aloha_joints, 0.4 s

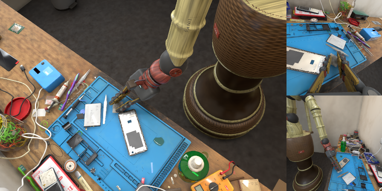R joints -30 18 72 75 -148 34 -34, 618 249 790, 73 8 -68, 36 -89 28, 21. Torso joints 266. Camera 487 560 1475, 5 -44 -90, -99 10 -10
[-0.530, 0.317, 1.255, 1.302, -2.575, 0.591, -0.585, 0.16, 0.266]

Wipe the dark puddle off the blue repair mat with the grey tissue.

[-0.531, 0.322, 1.245, 1.308, -2.574, 0.589, -0.630, 0.08, 0.266]
